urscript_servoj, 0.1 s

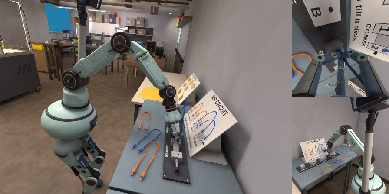R joints 14 39 92 -38 24 69, 594 -228 78, 30 -36 -88, 55 -68 48, 5, tips 0 -7 144, 10 8 145, -8 7 144. Torso joints 291. Base. Camera 351 -835 572, 7 91 -41, 99 -3 10
servoj([0.2514, 0.6766, 1.5976, -0.6578, 0.4249, 1.2056])
rq_move(247)
set_thumb([0.000, -0.007, 0.144])
set_index([0.010, 0.008, 0.145])
set_middle([-0.008, 0.007, 0.144])
set_torso([0.291])
set_base([0.000, 0.000, 0.0000])

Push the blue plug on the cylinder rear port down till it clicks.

servoj([0.2534, 0.6906, 1.5872, -0.6452, 0.4271, 1.1931])
rq_move(240)
set_thumb([0.000, 0.008, 0.135])
set_index([-0.012, -0.007, 0.129])
set_middle([0.013, -0.007, 0.129])
